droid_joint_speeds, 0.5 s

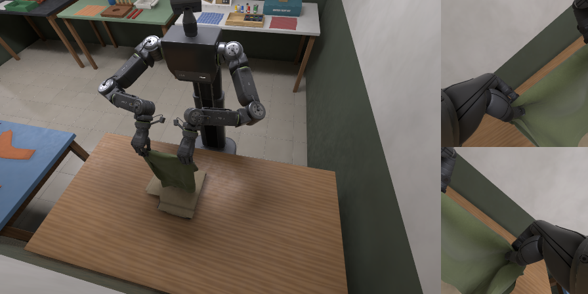R joints 68 34 -70 107 30 -81 70, 590 -86 313, 21 6 -97, 98 -4 21, 2, tips 14 29 105, 14 44 106, 4 43 105, -10 38 102, -23 40 92. L joints 57 30 -55 106 26 -81 55, 597 87 312, 21 -8 -97, -98 4 -21, 2, tips 14 -24 105, 19 -40 105, 2 -39 105, -11 -39 102, -23 -40 92. Torso joints 841. Base. Camera 986 362 1045, -55 -15 -82, -21 98 -4

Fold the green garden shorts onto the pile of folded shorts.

[0.00, 0.00, 0.00, 0.01, 0.00, -0.01, 0.00, 1.00, 0.000, 0.000, 0.000, 0.000, 0.000, 0.000, 0.000, 0.000, 0.000, 0.000, 0.000, 0.000, 0.000, 0.000, 0.000, 0.00, 0.00, 0.00, 0.01, 0.00, -0.01, 0.00, 1.00, 0.000, 0.000, 0.000, 0.000, 0.000, 0.000, 0.000, 0.000, 0.000, 0.000, 0.000, 0.000, 0.000, 0.000, 0.000, 0.000, 0.154, -0.004, 0.004]
